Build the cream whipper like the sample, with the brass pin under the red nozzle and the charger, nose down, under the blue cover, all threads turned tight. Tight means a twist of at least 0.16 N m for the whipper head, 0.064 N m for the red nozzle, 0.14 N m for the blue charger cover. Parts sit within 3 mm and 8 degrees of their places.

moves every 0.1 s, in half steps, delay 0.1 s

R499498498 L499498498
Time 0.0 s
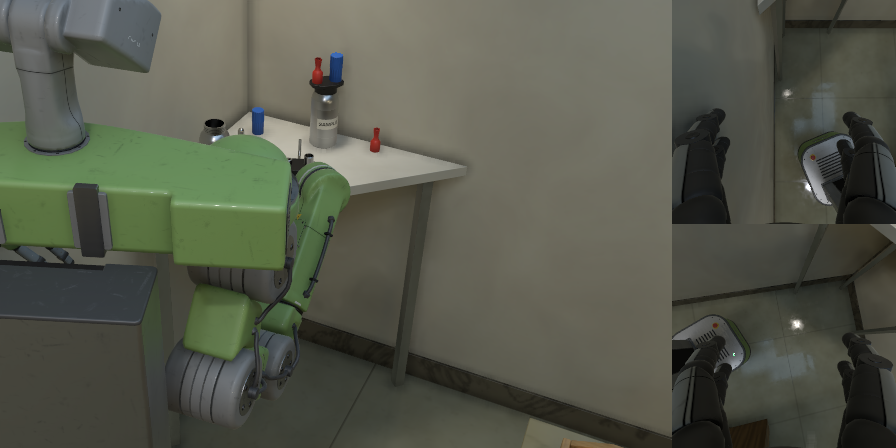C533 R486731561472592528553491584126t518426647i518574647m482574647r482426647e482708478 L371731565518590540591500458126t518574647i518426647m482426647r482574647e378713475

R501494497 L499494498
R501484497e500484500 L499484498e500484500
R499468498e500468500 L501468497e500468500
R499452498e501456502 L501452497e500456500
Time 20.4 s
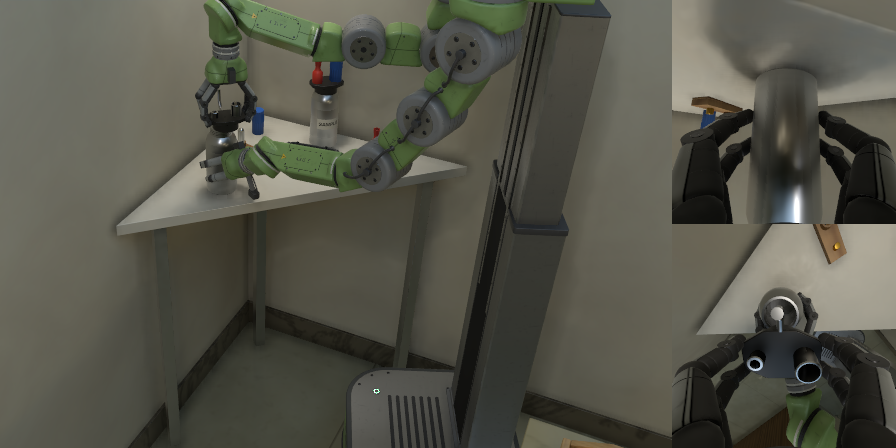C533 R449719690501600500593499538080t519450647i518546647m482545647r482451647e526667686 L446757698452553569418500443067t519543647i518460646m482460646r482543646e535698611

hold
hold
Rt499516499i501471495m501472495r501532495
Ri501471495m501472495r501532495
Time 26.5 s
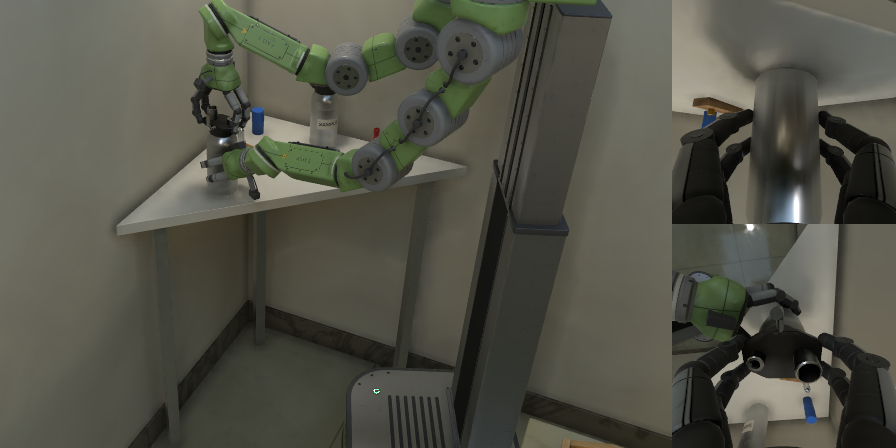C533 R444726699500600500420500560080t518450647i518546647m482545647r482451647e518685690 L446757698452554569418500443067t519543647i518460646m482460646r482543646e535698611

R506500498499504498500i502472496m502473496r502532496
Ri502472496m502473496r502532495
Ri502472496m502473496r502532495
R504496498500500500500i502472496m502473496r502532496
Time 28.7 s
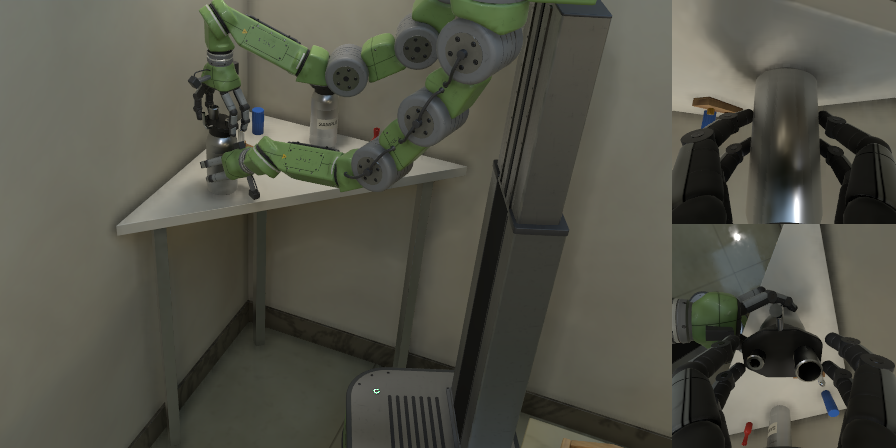C533 R445726699500600500424500565096t519443647i518555647m482555647r482444647e518685690 L446757698452553569418500443067t519543646i518460646m482460646r482543646e535698611

R503484497500490500500t500501500
R503466497500478500500
R505452496500456500500
R505446496500432500500e498442501 Le498500501
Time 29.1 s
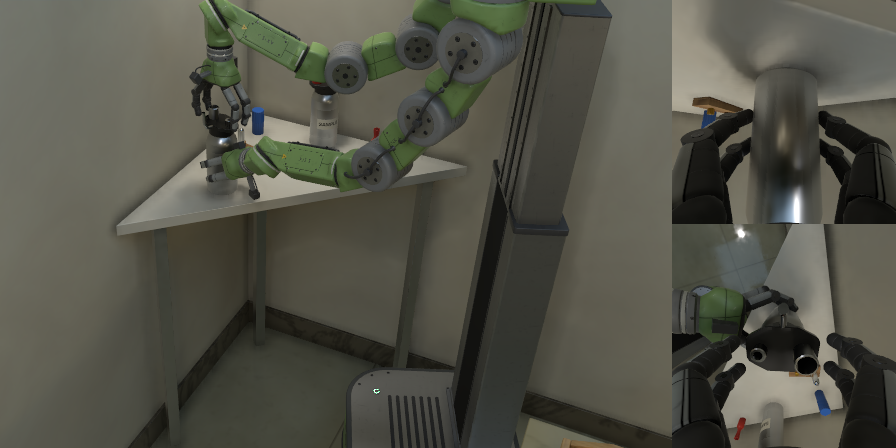C533 R445721699500600500417500556096t519444647i518556646m482556646r482444646e518684690 L446757698452553569418500443067t519543646i518460646m482460646r482543646e535698611

R505450496500414500500e502430499 Le500500500
R505456496500402500500e502438499 Le500500500
R505470496500396500500
R503484497500396500500
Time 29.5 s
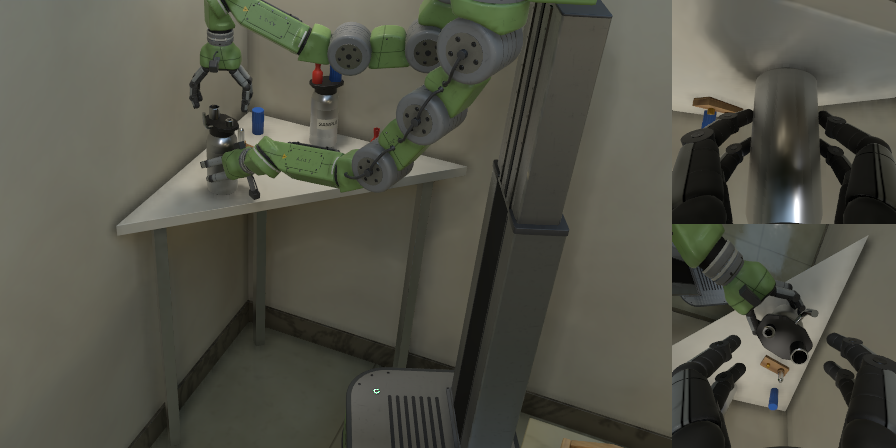C533 R445712698500600500401500487096t519444647i518556646m482556646r482444646e519671690 L446757698452553569418500443067t519543646i518460646m482460646r482543646e535698611

R503496497500396500500
R504498498500394500500
R503498497500394500500
R503498497500394500500
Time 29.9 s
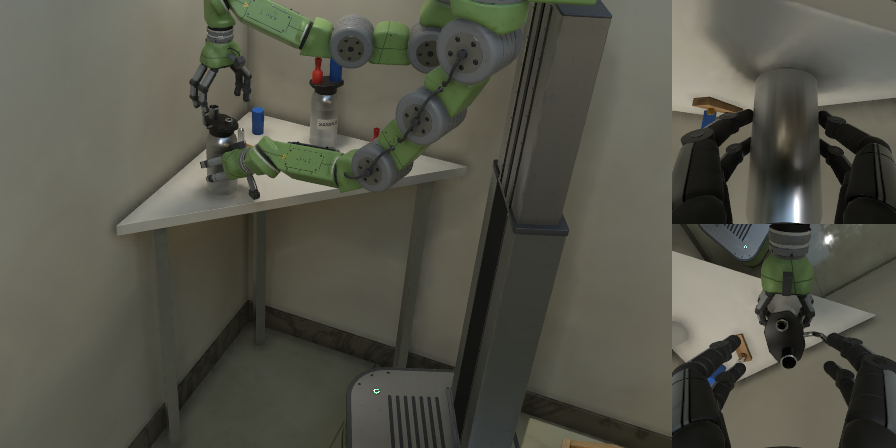C533 R445712698500600500429500429096t519444647i518556646m482556646r482444646e520668690 L446757698452553569418500443067t519543646i518460646m482460646r482543646e535698611

R503498497500394500500
R504498498501394502500e502474499 Le500498500
R504504498501394502500
R504518498500394500500
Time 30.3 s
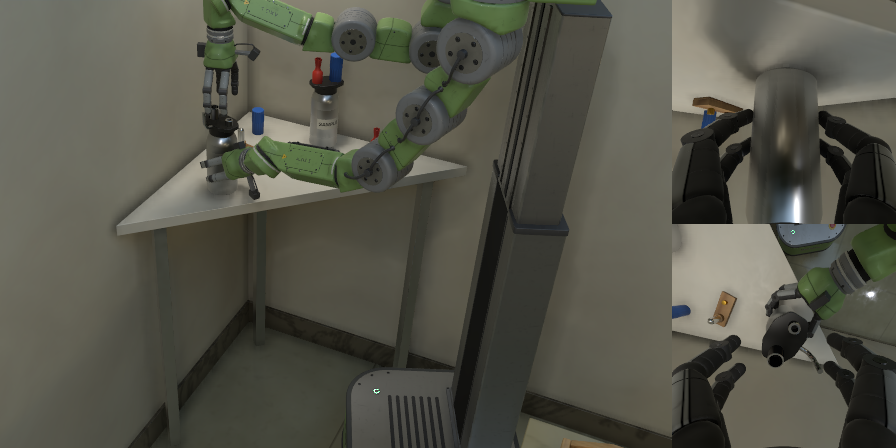C533 R445712698500600500507500400096t519444647i518556646m482556646r482444646e521663690 L446757698452553569418500443067t519543646i518460646m482460646r482543646e535698611

R503534497500400500500
R501544497500406500500
R503550497500424500500
R504550498501446502500
